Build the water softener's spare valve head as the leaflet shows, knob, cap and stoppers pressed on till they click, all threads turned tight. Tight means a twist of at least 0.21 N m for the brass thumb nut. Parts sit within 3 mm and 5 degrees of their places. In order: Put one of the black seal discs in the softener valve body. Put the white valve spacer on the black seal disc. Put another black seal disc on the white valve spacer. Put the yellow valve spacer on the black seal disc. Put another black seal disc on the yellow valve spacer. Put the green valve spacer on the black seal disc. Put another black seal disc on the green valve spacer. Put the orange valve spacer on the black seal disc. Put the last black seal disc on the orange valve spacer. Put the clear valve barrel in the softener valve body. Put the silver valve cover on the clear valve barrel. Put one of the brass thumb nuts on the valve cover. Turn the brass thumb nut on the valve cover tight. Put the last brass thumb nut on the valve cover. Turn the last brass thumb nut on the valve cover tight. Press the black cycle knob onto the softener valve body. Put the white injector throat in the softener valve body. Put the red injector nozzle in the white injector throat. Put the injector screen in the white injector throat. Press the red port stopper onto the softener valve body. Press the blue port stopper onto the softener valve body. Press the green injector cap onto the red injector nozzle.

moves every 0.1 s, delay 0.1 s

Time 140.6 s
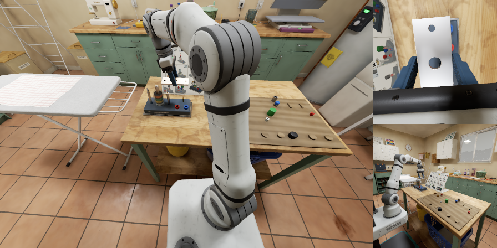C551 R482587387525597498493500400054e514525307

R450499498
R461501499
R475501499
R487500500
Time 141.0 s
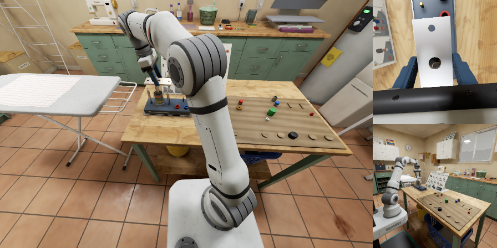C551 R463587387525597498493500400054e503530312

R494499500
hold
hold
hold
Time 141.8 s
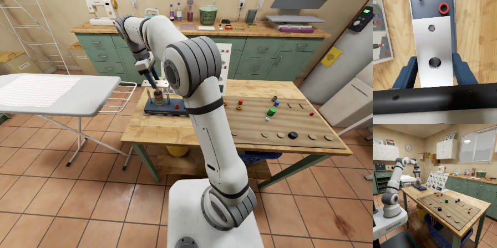C551 R461591387525597498493500400054e501532313

R501510500
R500512499
R500511500
R500509500
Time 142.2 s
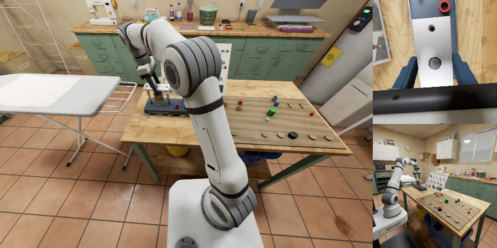C551 R461596387525597498493500400054e501532313

R500509500
R500510500
R500510499
R500509500
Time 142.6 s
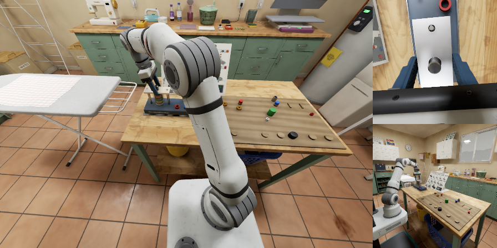C551 R461599387525597498493500400054e501532313

R500505500
hold
hold
R500501500500500500510
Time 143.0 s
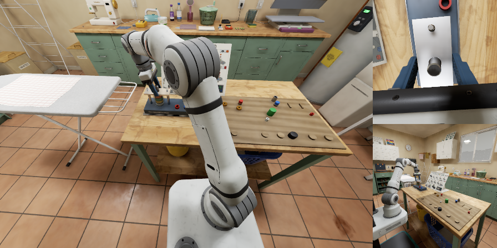C551 R461602387525597498493500400054e501532314

R500501500500500500506
hold
hold
R499494500
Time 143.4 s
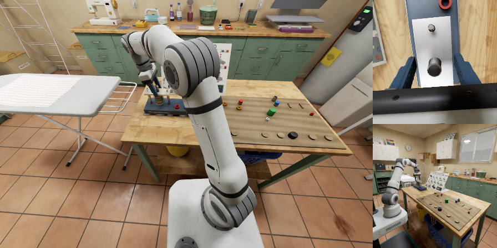C551 R461602387525597498492500400060e501532314

R496483500
R501476500500498500500
R513476502500494501500
R529485503500491503500
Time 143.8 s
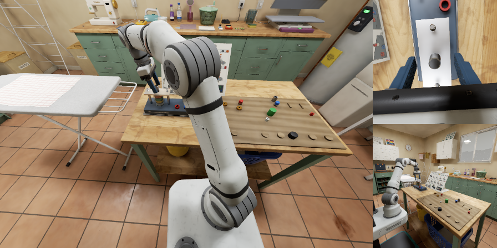C551 R461595387524597499495500400060e501532313

R542500503500489503500
R549510503500487503500
R551513504499486503500
R551513503499486503500
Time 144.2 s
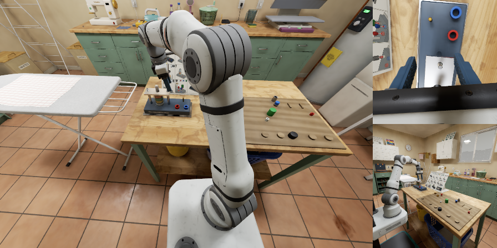C551 R479596388519598502513500401060e511526308

R551513503499486504500
R551513503499487504500
R551513503499487503500
R550514503499486503500
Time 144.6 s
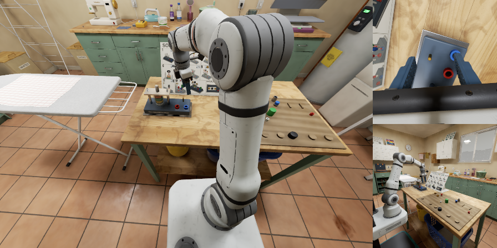C551 R501602390513599504532499405060e521522303

R551513503499486503500
R552513503499487502500
R551513503498486502500
R551514502498486503500
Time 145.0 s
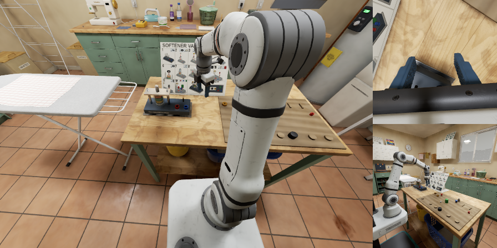C551 R520607391508600504549500413060e529520301

R551514502498487503500
R550513502498487502500
R548513502498487501500
R542511501498489501500
